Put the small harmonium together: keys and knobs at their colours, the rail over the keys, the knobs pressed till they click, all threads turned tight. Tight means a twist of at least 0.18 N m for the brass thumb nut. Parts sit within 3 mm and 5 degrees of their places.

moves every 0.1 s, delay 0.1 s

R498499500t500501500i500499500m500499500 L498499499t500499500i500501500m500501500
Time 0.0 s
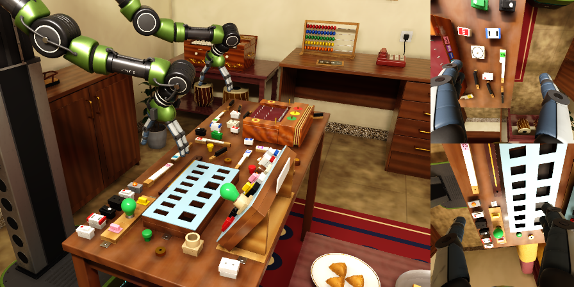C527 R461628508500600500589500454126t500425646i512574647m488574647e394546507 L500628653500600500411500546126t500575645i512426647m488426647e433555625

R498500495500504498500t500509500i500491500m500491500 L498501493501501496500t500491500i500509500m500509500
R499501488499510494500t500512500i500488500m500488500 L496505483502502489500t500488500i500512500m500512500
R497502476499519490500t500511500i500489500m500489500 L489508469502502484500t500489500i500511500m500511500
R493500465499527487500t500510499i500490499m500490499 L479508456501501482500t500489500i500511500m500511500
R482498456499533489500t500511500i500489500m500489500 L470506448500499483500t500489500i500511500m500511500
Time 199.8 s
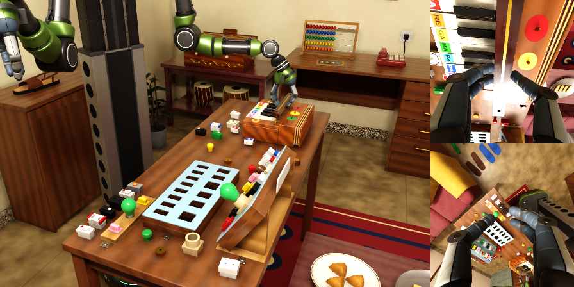C527 R386558465500600500447500585024t500479645i512520647m488520647e380566537 L573641630500600500591500459025t500522645i512480646m488480646e472576652

L499506500499501500500
L499506501
L499506501
L499504501500500500500
L500502501
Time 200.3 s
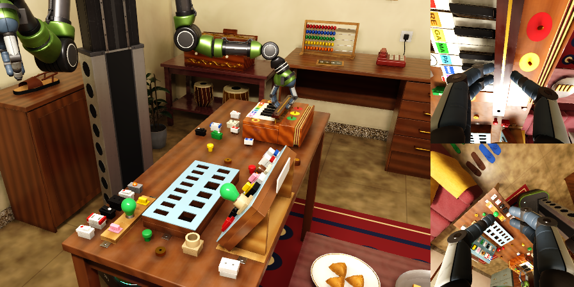C527 R386558465500600500447500585024t500479645i512520647m488520647e380566537 L573643629500600499591500459025t500522645i512480646m488480646e472576652

hold
hold
L500498501
L500496501
L500493501
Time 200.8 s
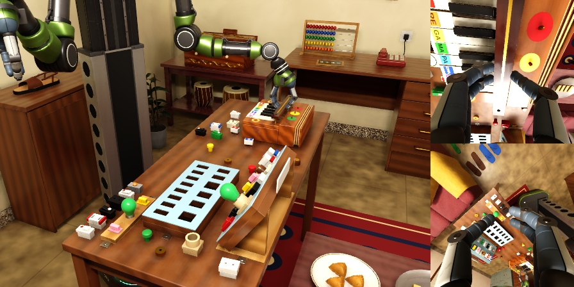C527 R385558465500600500447500585024t500479645i512520647m488520647e380566537 L573643629500600499591500459025t500522645i512480646m488480646e472576652

L499492501
L499493501
hold
hold
hold
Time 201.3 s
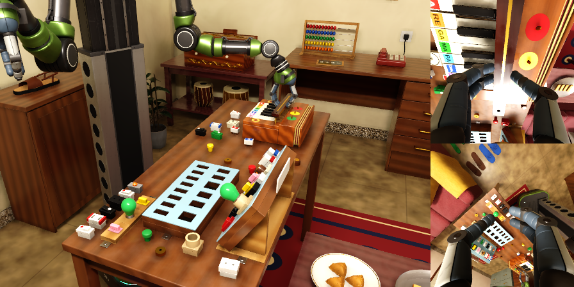C527 R385558465500600500447500585024t500479645i512520647m488520647e380566537 L573641629500600499591500459025t500522645i512480646m488480646e472576652

hold
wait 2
L499503501
L499506501
L500508501
L500507501
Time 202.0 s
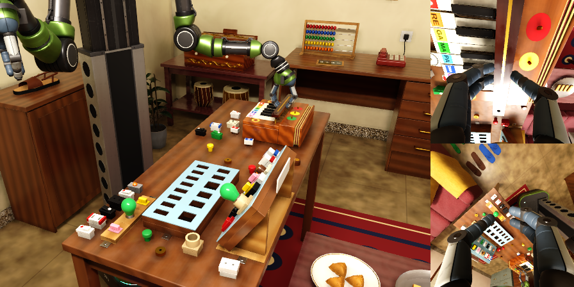C527 R385558465500600500447500585024t500479645i512520647m488520647e380566537 L573642629500600499591500459025t500522645i512480646m488480646e472576652

hold
hold
hold
L499498501
L499495501
L500493501
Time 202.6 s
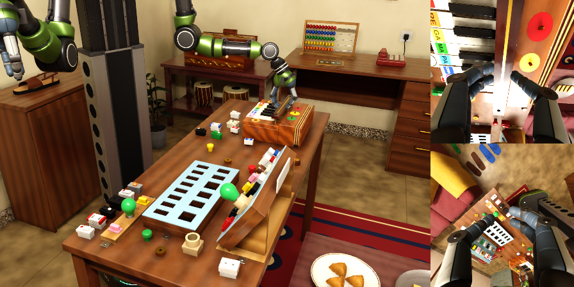C527 R385558465500600500447500585024t500479645i512520647m488520647e380566537 L573643629500600499591500459025t500522645i512480646m488480646e472576652

L500492501
L500494501
L499496501
hold
hold
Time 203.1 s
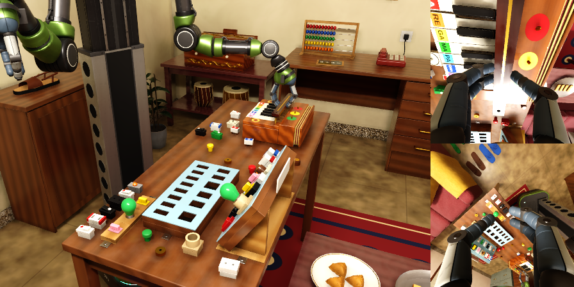C527 R385558465500600500447500585024t500479645i512520647m488520647e380566537 L573641630500600499591500459025t500522645i512480646m488480646e472576652

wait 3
L499502500
L499504499499499501500
L498505499
L499505500
L499505501500500500500
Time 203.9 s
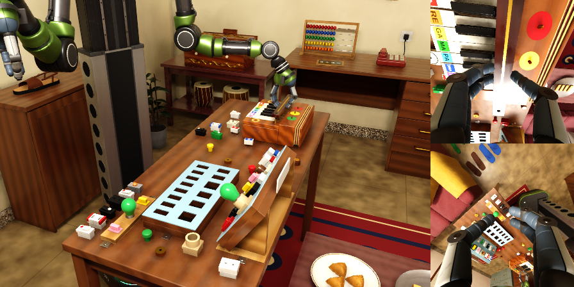C527 R386558465500600500447500585024t500479645i512520647m488520647e380566537 L572642629499600498591500459025t500522645i512480646m488480646e472576652

L500504501
hold
hold
L499501501
hold
hold
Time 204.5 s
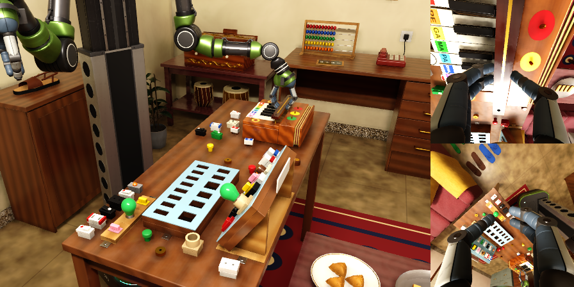C527 R385558465500600500447500585024t500479645i512520647m488520647e380566537 L572643629499600499591500459025t500522645i512480646m488480646e473576652

L500498501
L500495501
L500493501
L500492501
L499494501
hold
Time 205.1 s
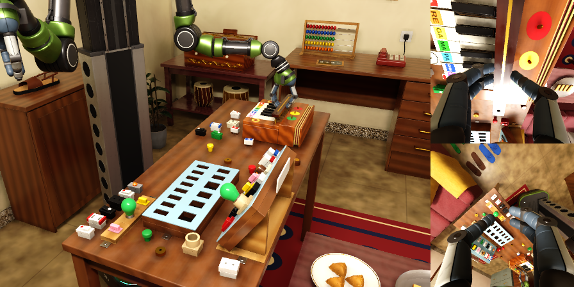C527 R386558465500600500447499585024t500479645i512520647m488520647e380566537 L573641629499600499591500459025t500522645i512480646m488480646e472576652

hold
Li500509498m500511496
hold
hold
hold
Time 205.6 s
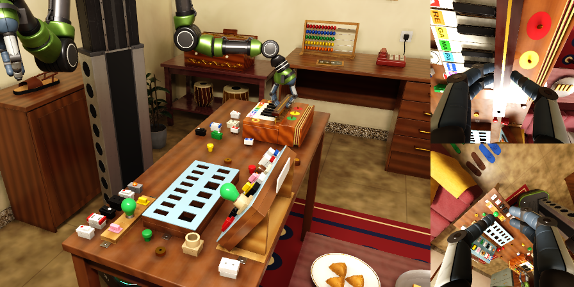C527 R386558465500600500447500585024t500479645i512520647m488520647e380566537 L572641629499600499591500459025t500522645i512480647m488480646e472576652

L500501502
L501503504
L501504504
L501505503
L500505502
L500505501
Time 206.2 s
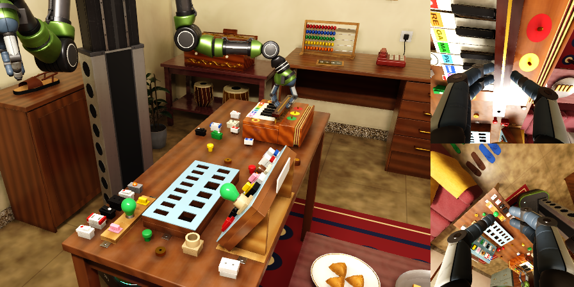C527 R386558465500600500447500585024t500479645i512520647m488520647e380566537 L573642630499600498591500459025t500522645i512480647m488480646e473576652

hold
hold
hold
hold
L499498501
L499495501
